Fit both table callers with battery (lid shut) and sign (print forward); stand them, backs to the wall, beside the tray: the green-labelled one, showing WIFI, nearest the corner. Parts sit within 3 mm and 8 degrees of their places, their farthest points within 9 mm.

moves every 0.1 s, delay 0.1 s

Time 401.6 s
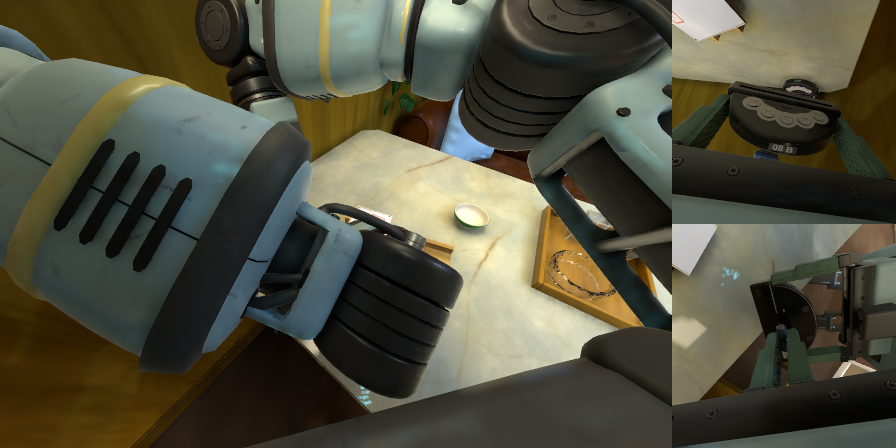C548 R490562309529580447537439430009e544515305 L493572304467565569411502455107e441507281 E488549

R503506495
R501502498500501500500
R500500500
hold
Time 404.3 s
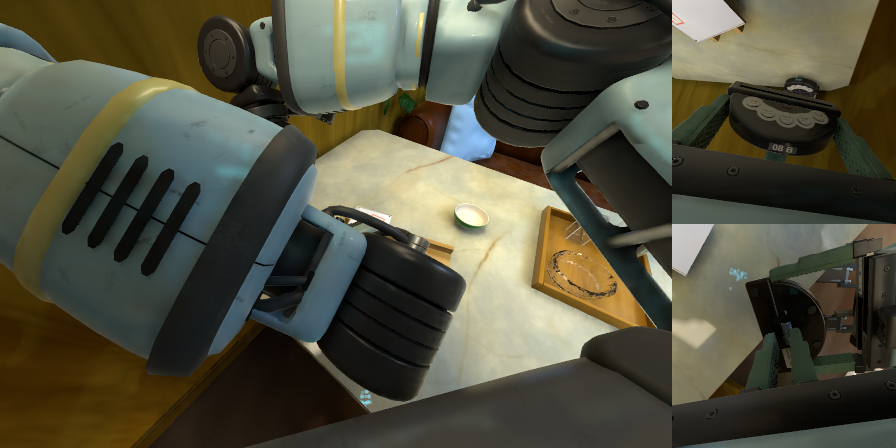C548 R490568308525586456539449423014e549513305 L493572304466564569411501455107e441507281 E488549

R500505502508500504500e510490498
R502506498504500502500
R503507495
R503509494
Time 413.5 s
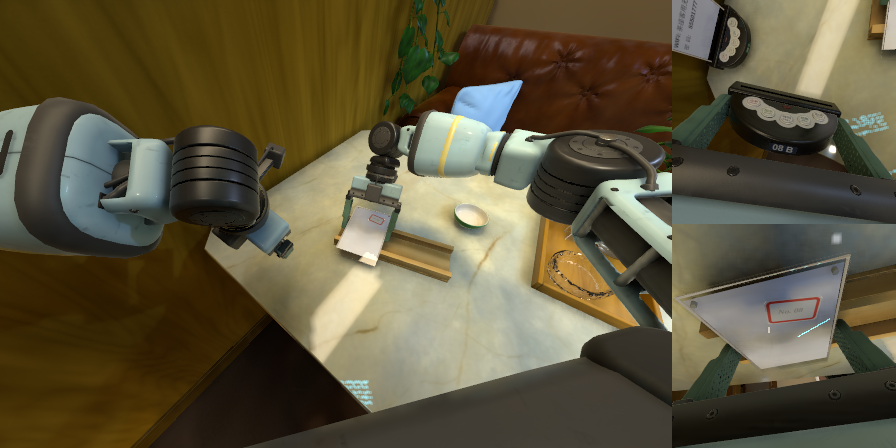C548 R521611340480584449593500462098e584547312 L471583318487589544578537449107e403533276 E488549

R498480501502502502500
R491468503505504504500e508481500
R482461506507505506500e506478499
R469460510509507508500e500479499
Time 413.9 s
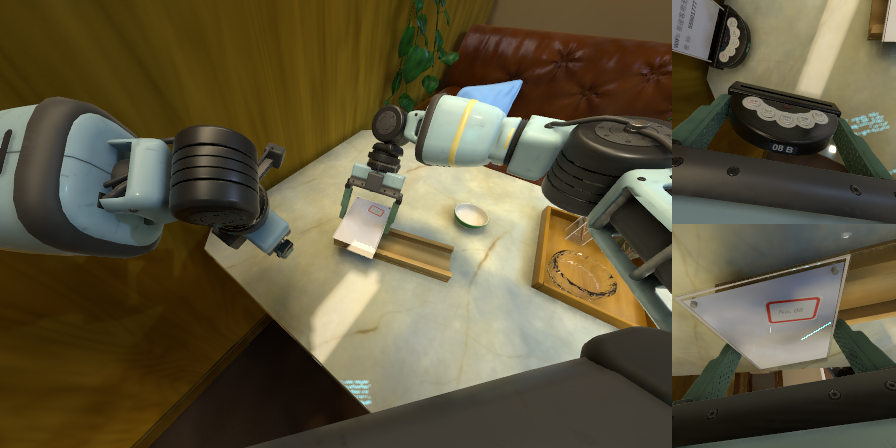C548 R518598341473585456590507458098e587540312 L471583318487589544578537449107e403533276 E488549

R458463513511509510500
R454466513512510510500
R455469511511510510500
R460478503510508509500e494488500
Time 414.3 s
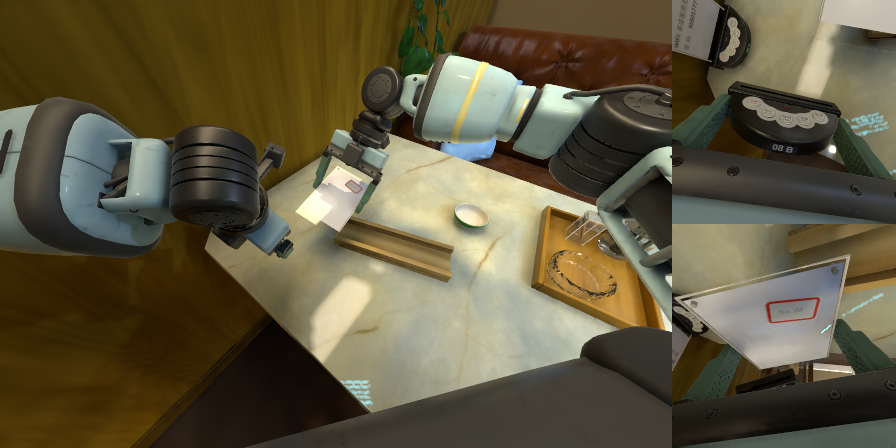C548 R499584346455586475581527449098e584534312 L471583318487589544578537449107e403533276 E488549

R467489494508506507500
R478498490505504504500
R487501490502502503500
R494502494 L500500500
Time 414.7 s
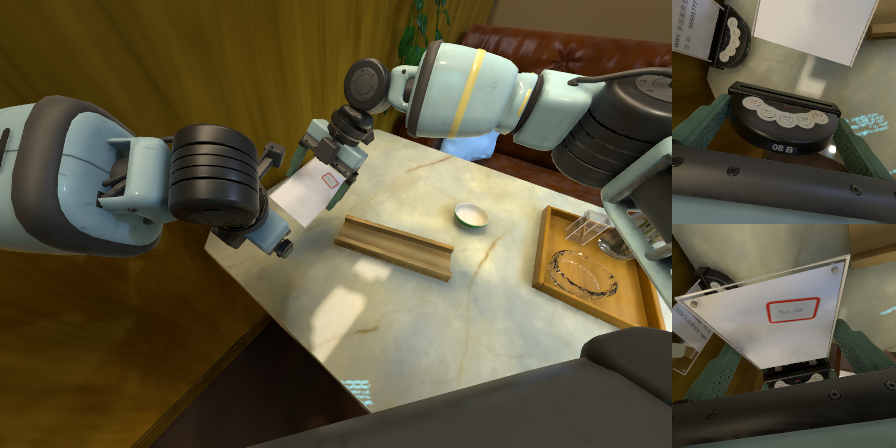C548 R488581343448584485576537446098e584532312 L471583318487589544578537449107e403533276 E488549

hold
hold
R495501496
R491501493
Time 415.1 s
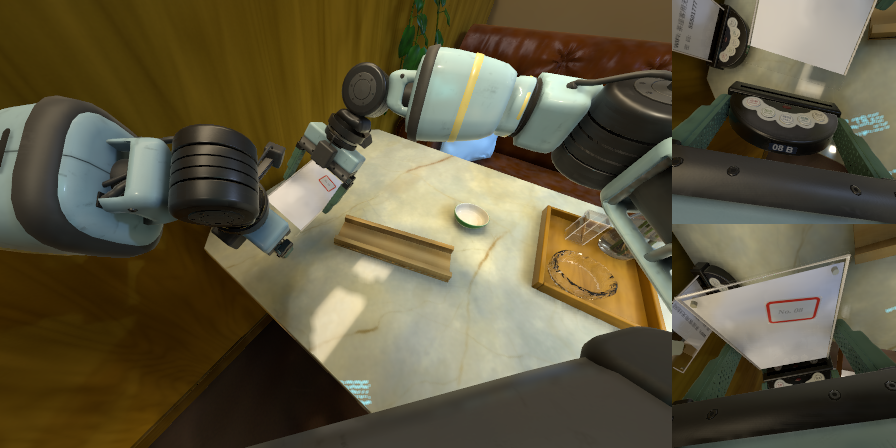C548 R487581342448584485575538446098e583532312 L471583318487589544578537449107e403533276 E488549

R491502493
R495501495500499500500
R497501496
R498501497500500500500
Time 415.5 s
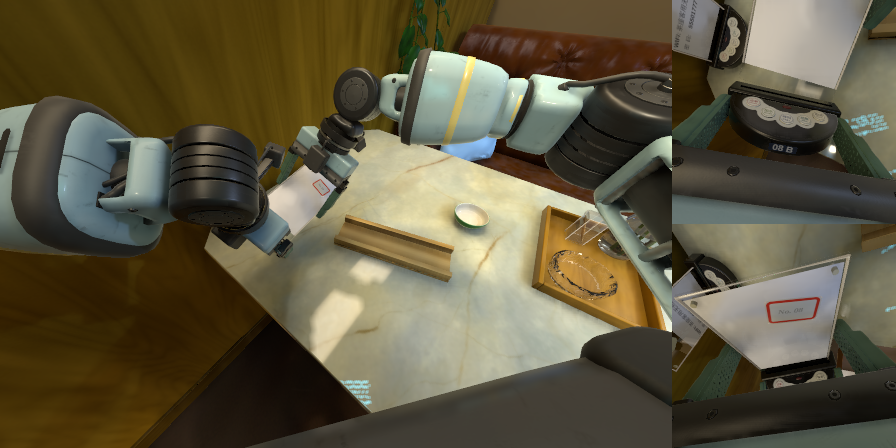C548 R485582339448584485576538447098e582532312 L471583318487589544578537449107e403533276 E488549

R499502498
R500503498
R502502499
R502502499
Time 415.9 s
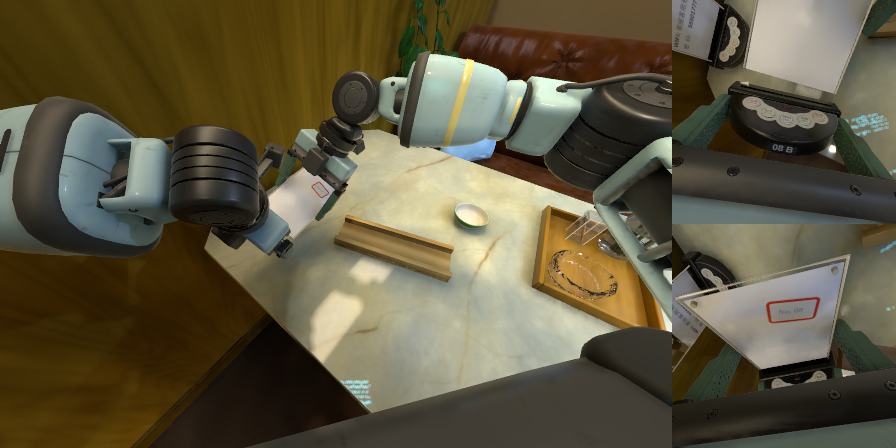C548 R485583339448584485576537446098e582533312 L471583318487589544578537449107e403533276 E488549

R500501500501498499500
R497501500502496498500
R497497499505498496500
R498494496508502494500e496479497 L500498500501500499500
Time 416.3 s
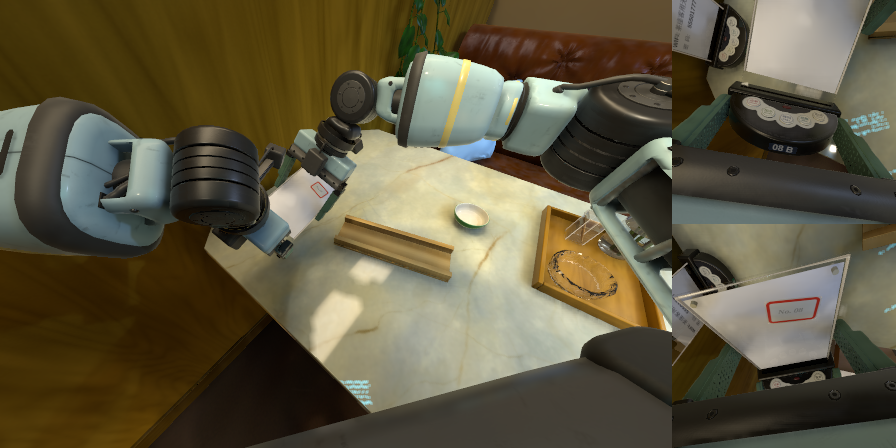C549 R484582338450585485578537450098e581532312 L471583318486589544578537449107e403533276 E488549

R498493494509503494500
R498495494507502496500
R499498496503501498500
hold
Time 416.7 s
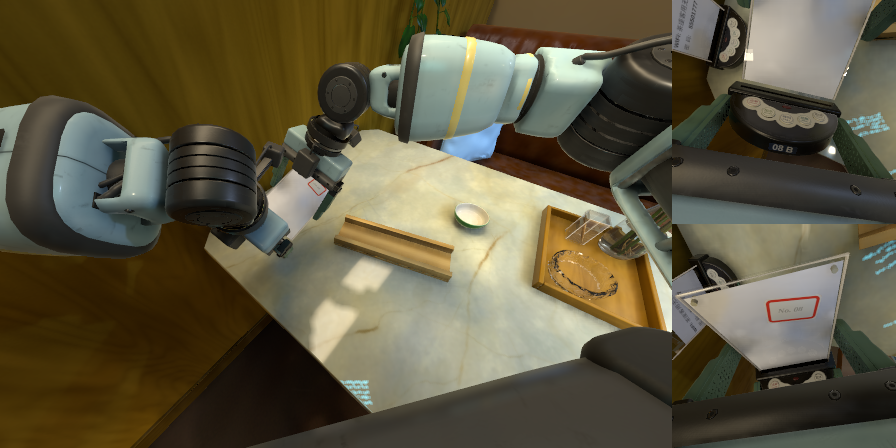C548 R483580336455589496579537450098e580524311 L471582318487589545578537450107e402533276 E488549

R500500500500500500500
hold
R500500499
R498501497
R495501494 L500500500
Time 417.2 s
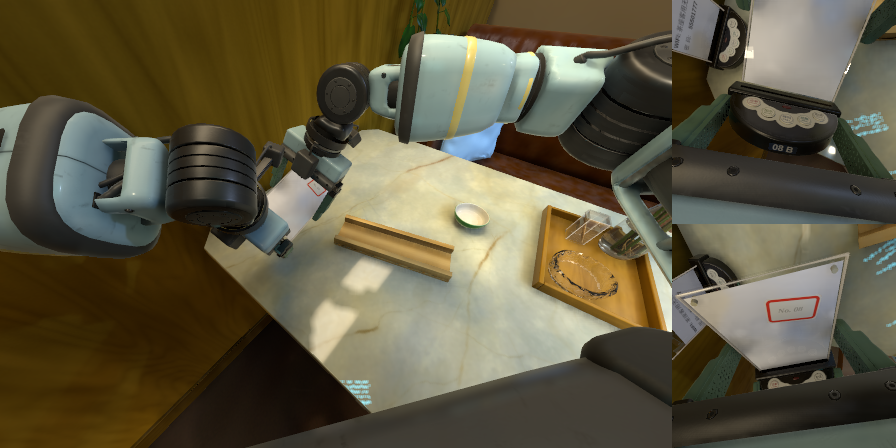C548 R483580336455589496578537450098e580524311 L471582318487589545578537449107e402533276 E488549

R494502493
R494502493
R495502494
hold
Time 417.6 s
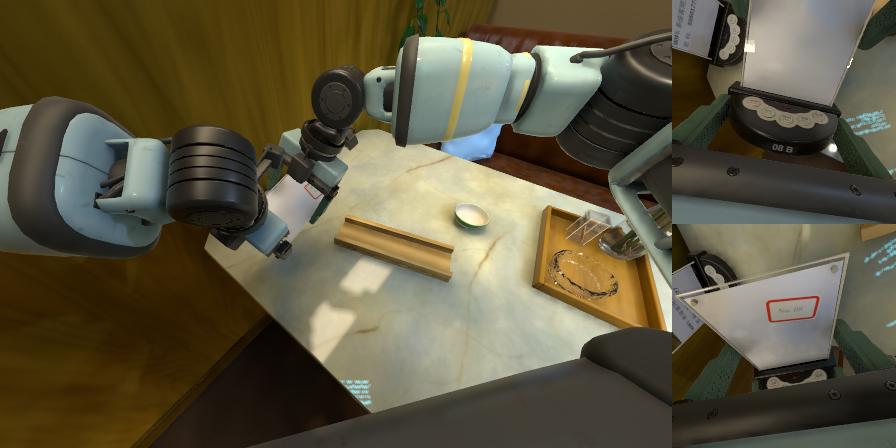C548 R481581334456590497579537450098e579524311 L470583317486589544578537449107e402533276 E488549

R497501495
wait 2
R499500498
R501499501
R503498504
R505498505 L501499502501500499500
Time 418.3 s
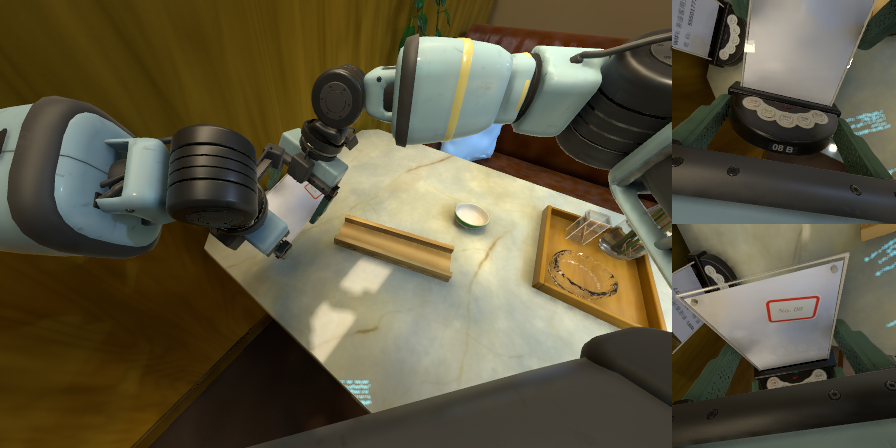C548 R482581335456590497579537451098e579524311 L471583318486589544578537449107e403533276 E488549

R504498504 L500500500501500499500
L499500499
hold
hold
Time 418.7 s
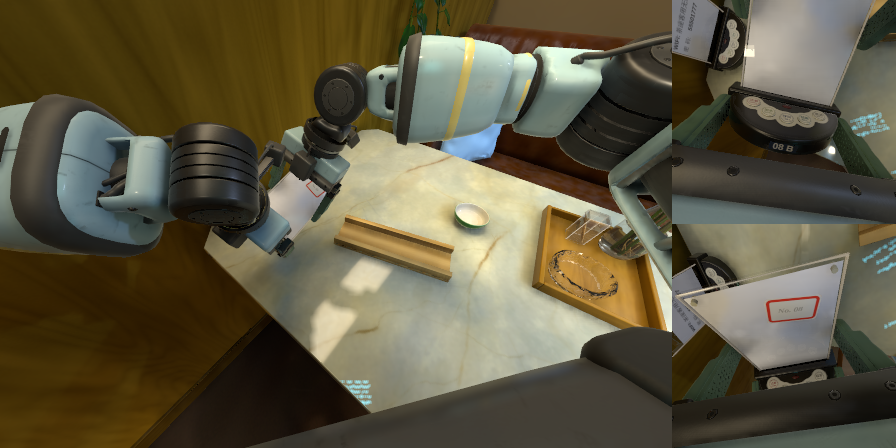C548 R483580336456590496579537450098e579525311 L471582318487589545578537449107e403533276 E488549

R501499501 L498501499500500500510
R500500499 L498500498
L500493495e498493498
R499499499 L502483491e501487499
Re500501500 L504472486e502482498
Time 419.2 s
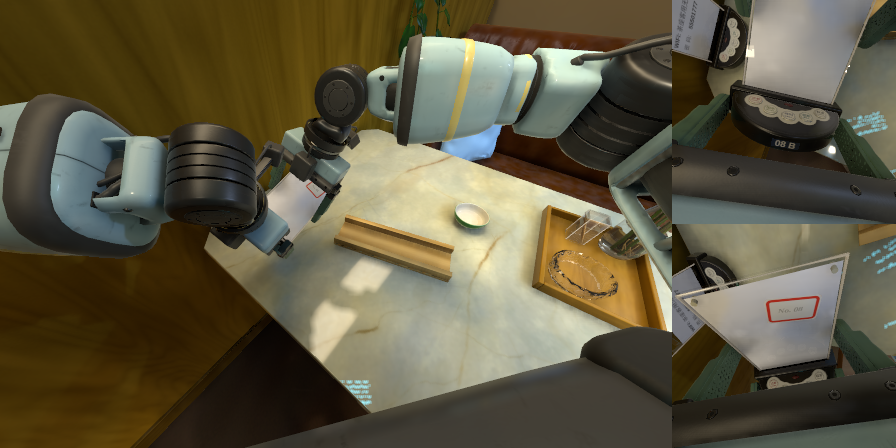C548 R483581335455589496579537450098e579525311 L471581317487589545578537449110e402530276 E488549

L506467482e504481498
R500498501501499501500 L505469484e505482498
R499498504503498501500e500496499 L503478489e504486498
R498498507505495502500 L501489495
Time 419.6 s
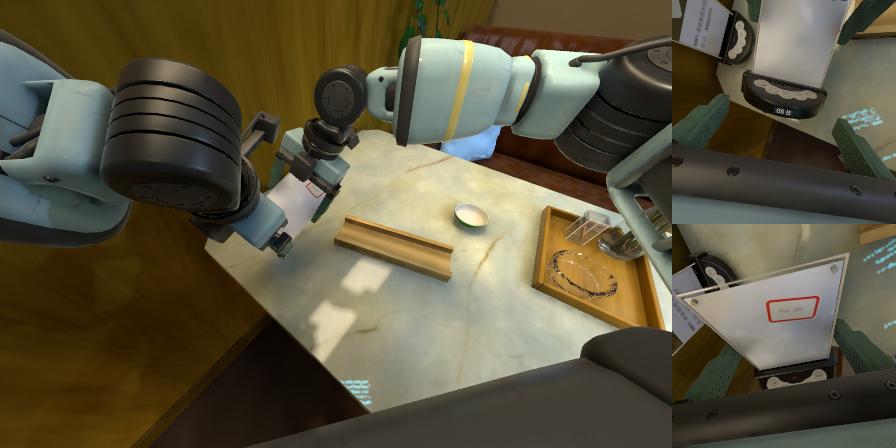C548 R482581336455589497579538452098e579525311 L473568310487588545578537450110e403523275 E488549

R497496510508493503500 L500497498
R498496513510491503500
R498495514511490503500
R497495515512490503500
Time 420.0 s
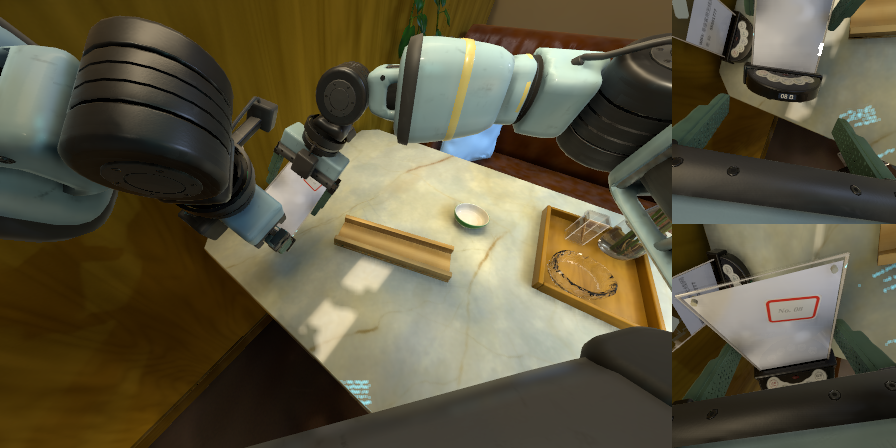C548 R481579340452588502582546466098e580526311 L473566309487589545578537450110e404522274 E488549

R497495515512491503500
R497495514512491503500
R498495514513491502500e500498500
R497494514513491502500
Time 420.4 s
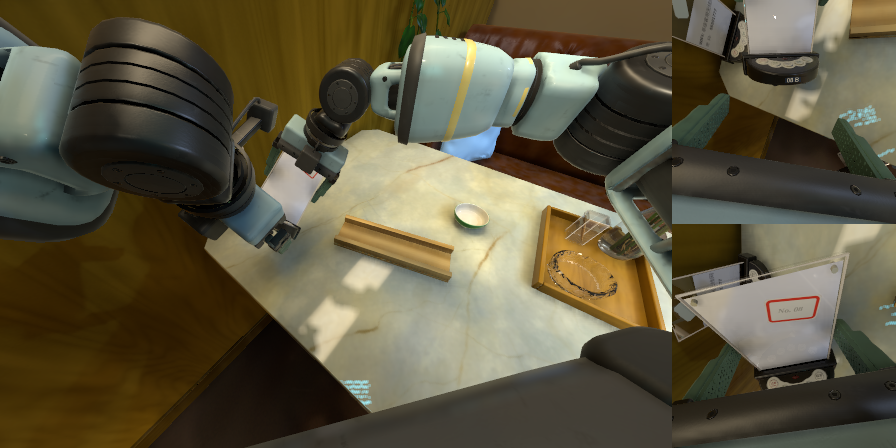C548 R480578347448584511584554488098e580526311 L473566309487589545578537450110e404522274 E488549

R497494514512491501500
R498495514512491501500
R497495514513491501500
R497495515513491501500
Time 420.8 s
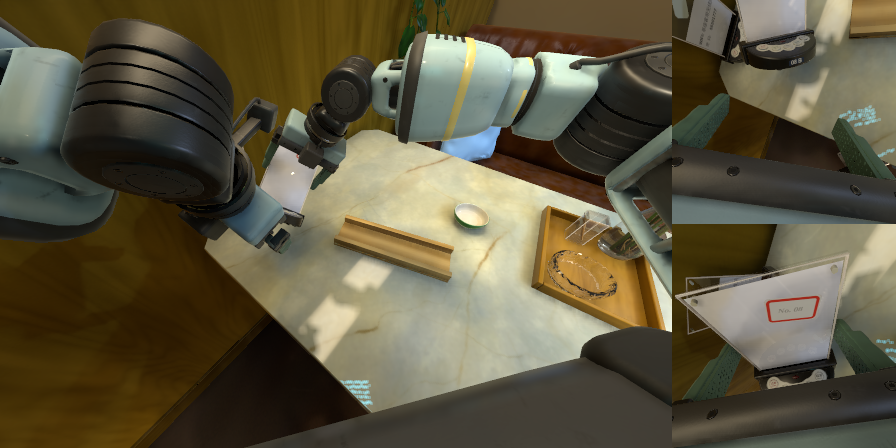C548 R479575354444580521583555513098e580527311 L473566309487589545578537450110e404522274 E488549

R497495514513492500500
R498497514513492500500
R498498514513492500500e500500500
R498500514513492499500
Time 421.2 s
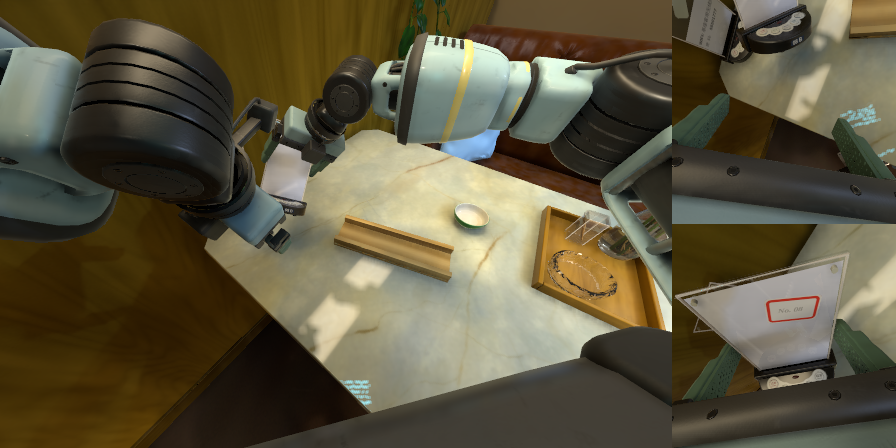C548 R478574359441576528580551531098e580528312 L473566310487589545578537450110e404522275 E488549

R498501514514492499500
R498503514513493499500 L500500500
R499503514513493499500
R499503513514493498500
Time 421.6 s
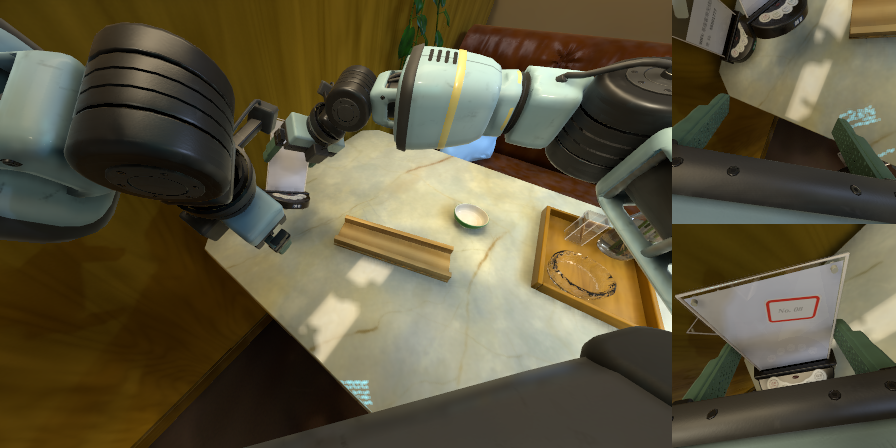C548 R477575366439570536577541549098e580530312 L473567310487589545578537450110e404523275 E488549

R499503513514493498500
R498502514514493497500
R498502514514493497500
R498502514514494497500e495500501
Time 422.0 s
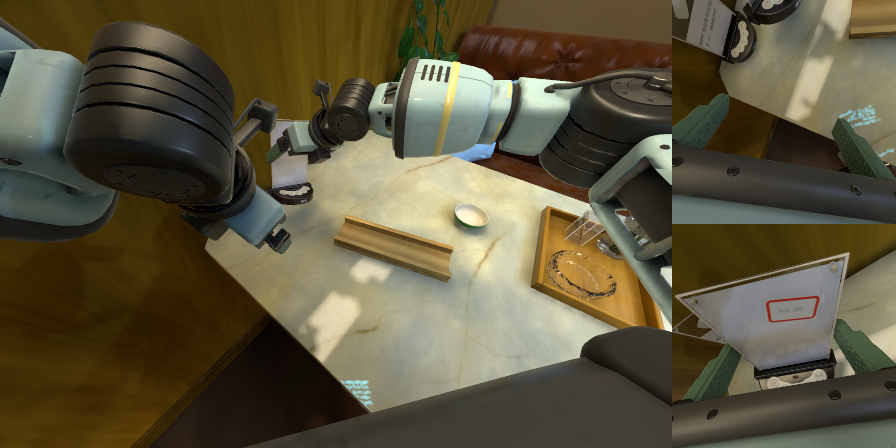C548 R476577372437564544572526565098e579532313 L473567310487589545578537450110e404522275 E488549

R498503513513494497500
R497503514513495497500
R496505514512496497500
R491509514509496498500
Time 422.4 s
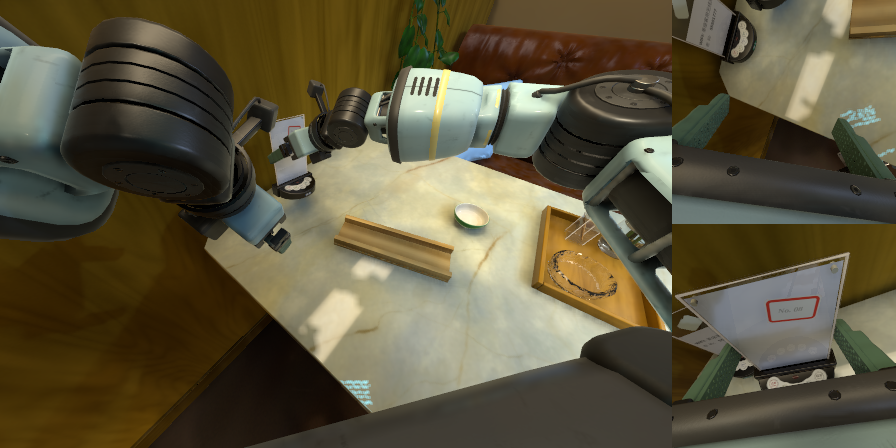C548 R475578378436557551567509574098e576533313 L473566310487589545578537450110e404522275 E488549

R487511515506497498500
R485513515504499499500
R485513513503499499500
R489511510
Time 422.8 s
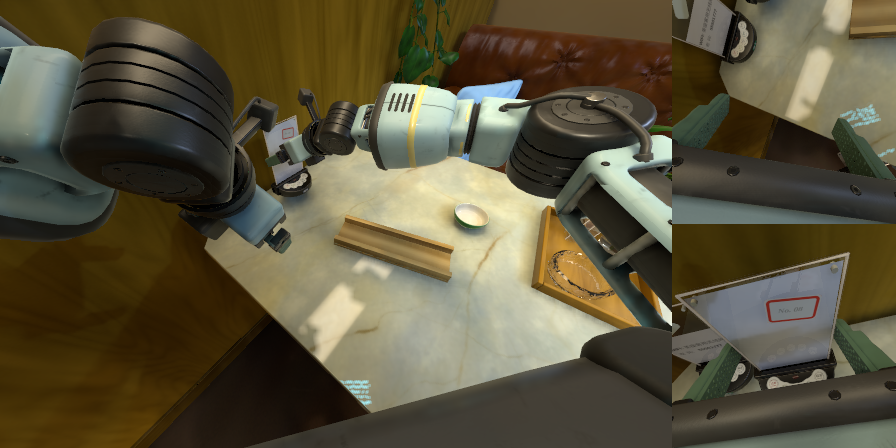C548 R469583384435555553564501577098e567538314 L473566310487589545578537450110e404522275 E488549

R493506506501500500500
R497502503
R499500501
hold
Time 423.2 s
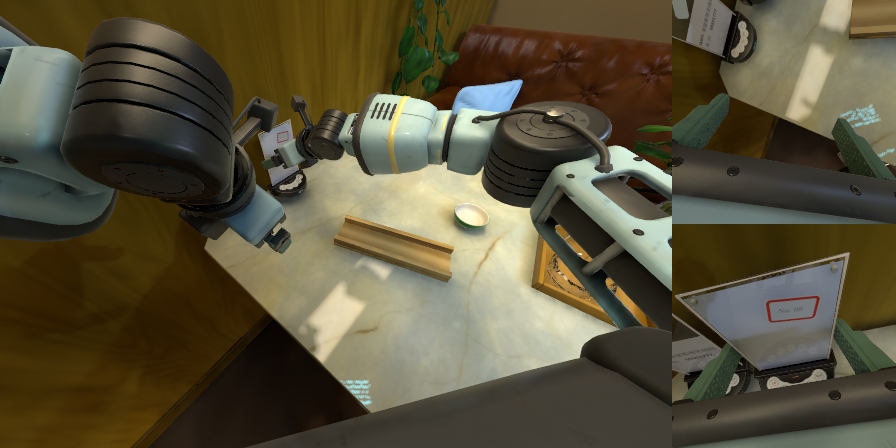C548 R466586386435554554564500577098e564540314 L473566310487589545578537450110e404522275 E488549

hold
R497502501501500500500
R495504503
R491507505501499501500
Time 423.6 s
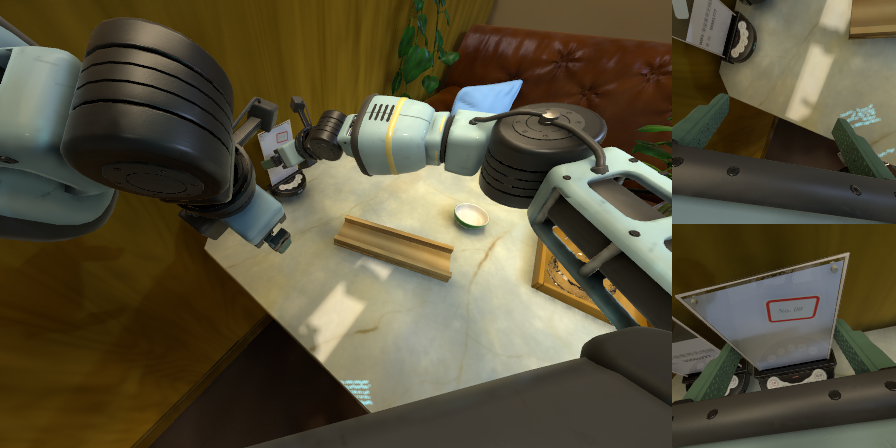C548 R465587387435554554564499577098e562541314 L473566310487589545578537450110e404522275 E488549

R490508507
R493510505
R497508503
R499505502
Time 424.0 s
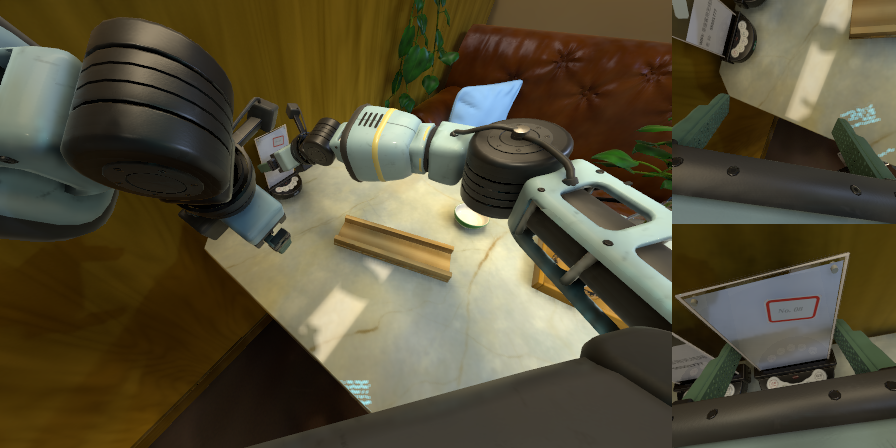C548 R462591389434553554563499578098e558545313 L473566310487589545578537450110e404522275 E488549

R499504500
hold
hold
hold
R500503500500500499512
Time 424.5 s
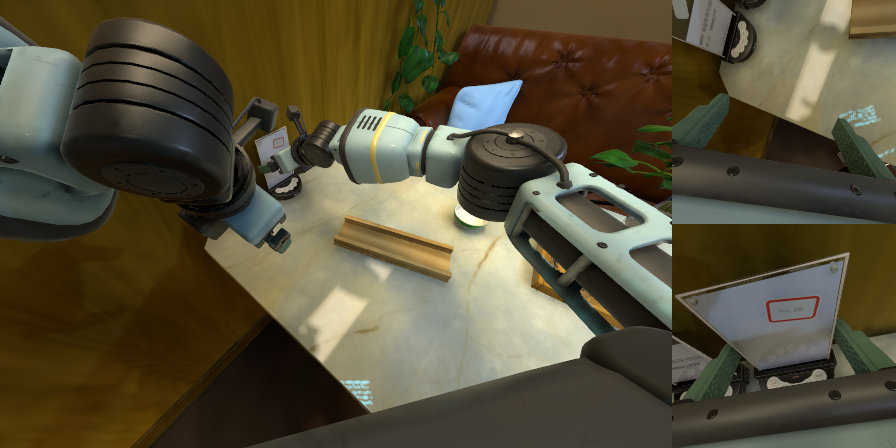C548 R462591389434552554563499578098e558546313 L473566310487589545578537450110e404522275 E488549

hold
hold
hold
hold
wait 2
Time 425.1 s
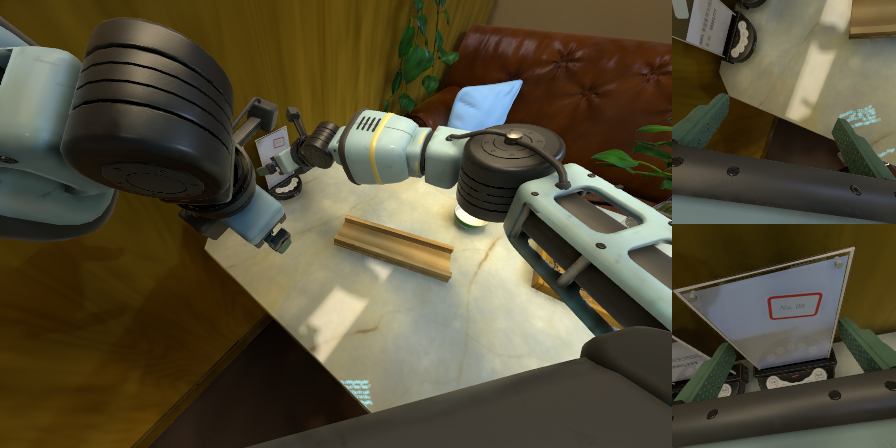C548 R462592389435553554563499578110e557546313 L473566310487589545578537450110e404522275 E488549

hold
R504498497
R509497492
R515495487e524487502
R516495482e527489502
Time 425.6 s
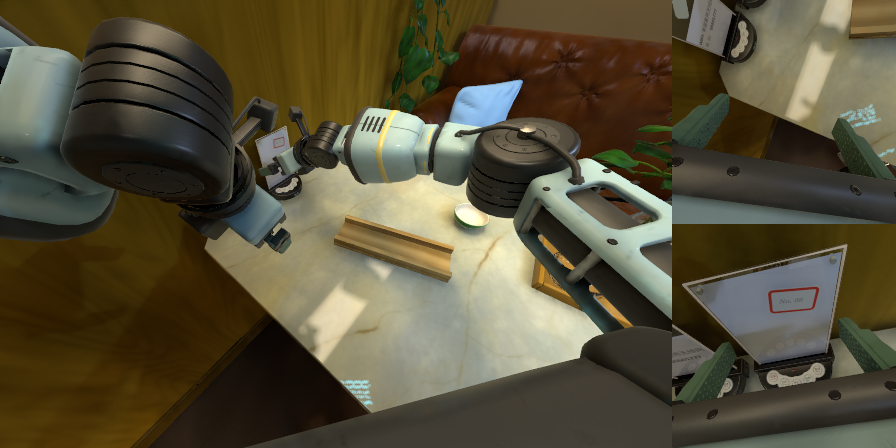C548 R466591386435553554563499578110e563543314 L473566310487589545578537450110e404522275 E488549

R504495476e521494500
R489498471
R475498468
R468499466
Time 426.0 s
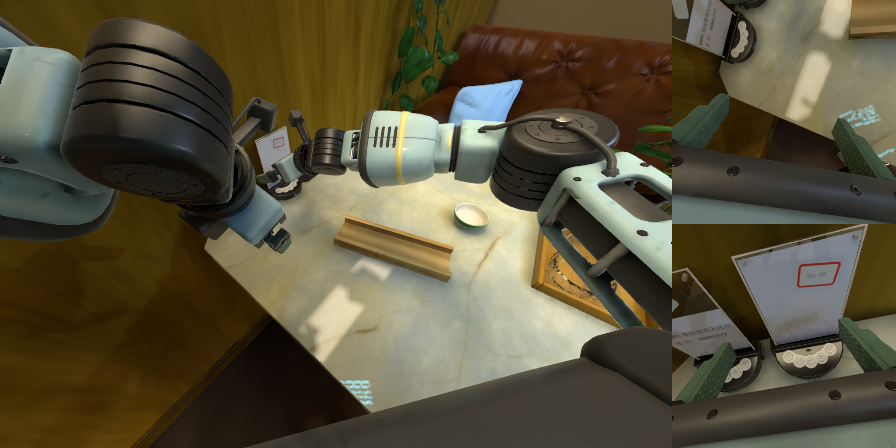C548 R462589374435553554563499578110e567542314 L473566310487589545578537450110e404522275 E488549

R465499465
R467499467
R474500474
R482500482501500501500
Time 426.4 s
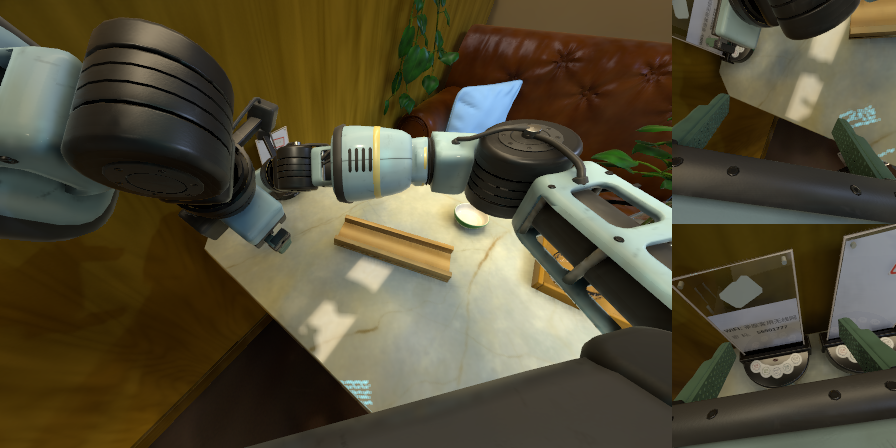C548 R449589361435553554563499578110e559545313 L473566310487589545578537450110e404522275 E488549

R491500491
R497500497
R500500500
hold
R499501501
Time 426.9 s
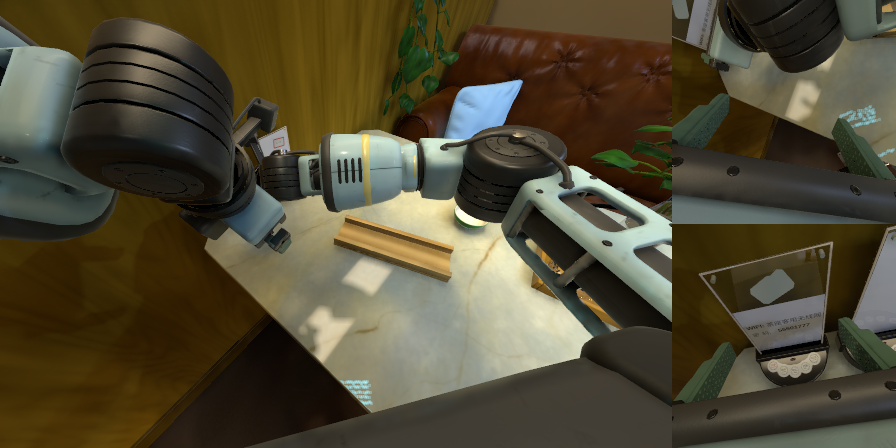C548 R447589358434552554563499578110e557546313 L473566310487589545578537450110e404522275 E488549

R496502504499500499500
R493503506
R489504509499500499500
R488505510
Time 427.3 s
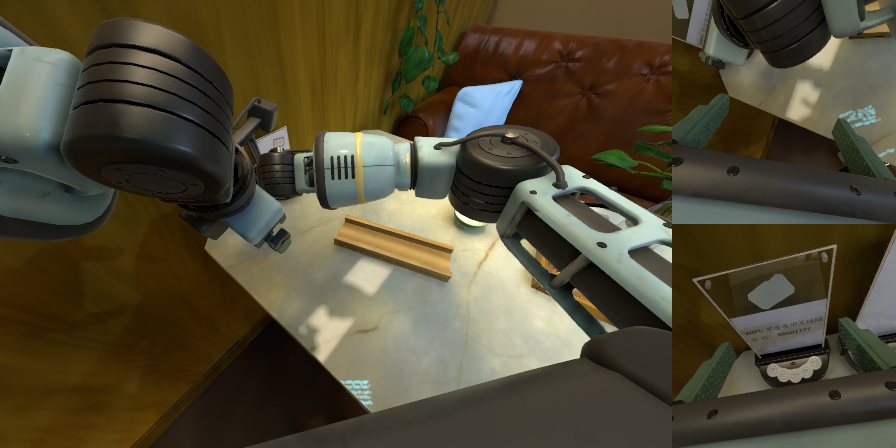C548 R444590361435554554563499578110e553546312 L473566310487589545578537450110e404522275 E488549

R490503508
R494502505
hold
hold
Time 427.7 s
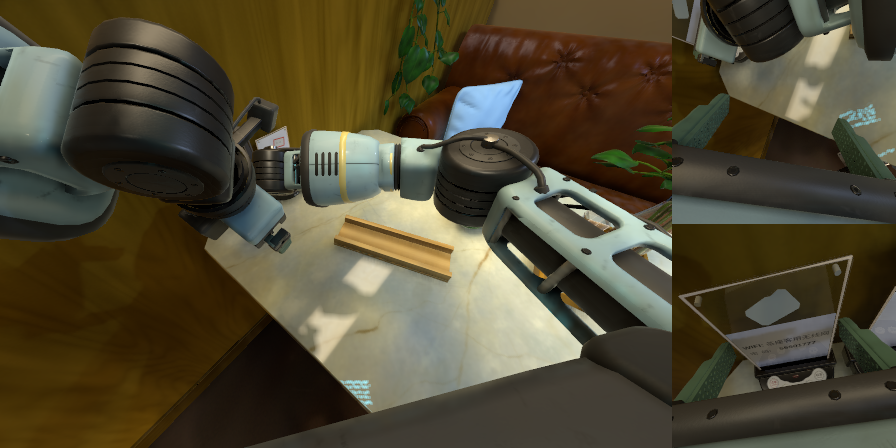C548 R441591363435554554563499578110e549546311 L473566310487589545578537450110e404522275 E488549

hold
R500500500499500500460
R500500500499500500460
R500500500500500500460
R500500500501500500490
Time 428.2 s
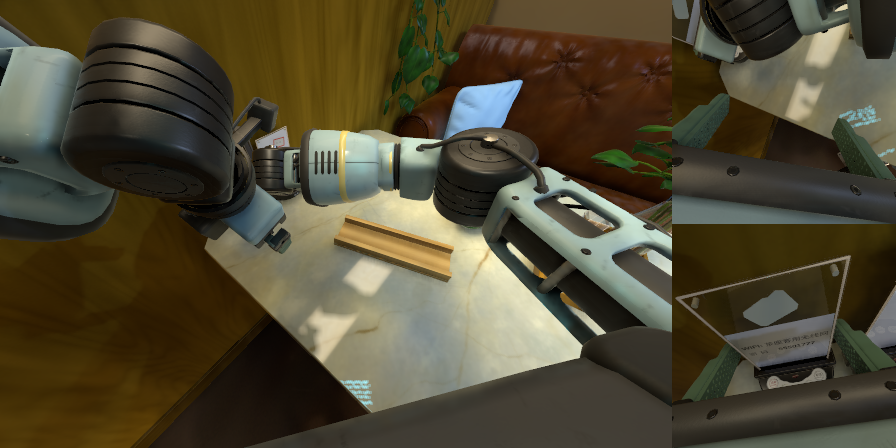C548 R441591363435554553563500578098e549546311 L473566310487589545578537450110e404522275 E488549

R500500500500500500490
R500500501500500500490
hold
R500500500
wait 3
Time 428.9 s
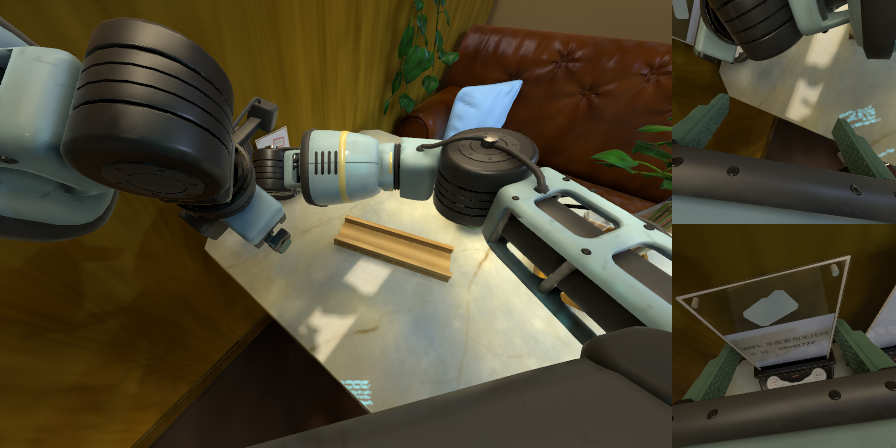C548 R441591363435554553563500578098e549546311 L473566310487589545578537450110e404522275 E488549

hold
R500499501
R501498501
R501497501
R501498501
R501501501
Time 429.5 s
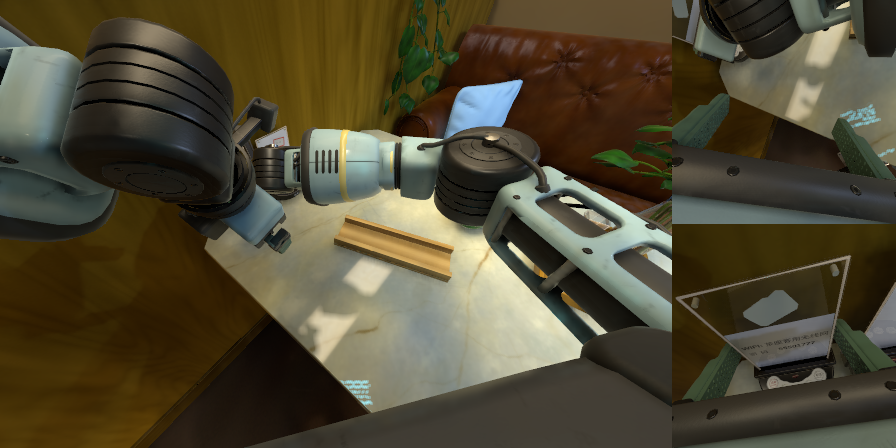C548 R441591364435554553563499578098e549546311 L473566310487589545578537450110e404522275 E488549

R501503501
hold
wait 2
R500501500500500500512
hold
